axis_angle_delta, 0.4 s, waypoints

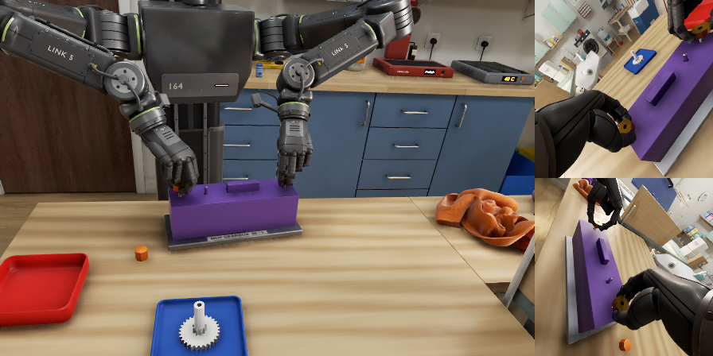R 462 -104 110, 0 0 -100, 75 66 0, 17, tips 12 25 104, 20 56 105, 5 54 104, -8 35 47, -18 35 43. L 468 106 109, 0 0 -100, -96 29 0, 16, tips 13 -25 104, 20 -54 105, 5 -54 105, -9 -36 47, -18 -35 43. Base. Camera 1121 -180 481, -83 32 -47, 32 94 7

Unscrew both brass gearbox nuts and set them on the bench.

right position: -1.5 -1.5 1.6; rotation: -0.02 0.03 1.00 9.6; gripper: 0.1; thumb: 0.2 1.3 -0.4; index: -0.1 -0.9 -0.2; middle: 0.0 -0.5 -0.2; ring: 0.0 -0.1 0.0; little: 0.0 0.0 0.0
left position: -0.6 1.3 1.6; rotation: 0.00 0.01 1.00 9.1; gripper: 0.2; thumb: 0.1 -1.6 -0.6; index: -0.2 1.1 -0.4; middle: 0.0 0.9 -0.3; ring: 0.0 0.0 0.0; little: 0.1 0.1 0.0
base: 0.0 0.0 0.0
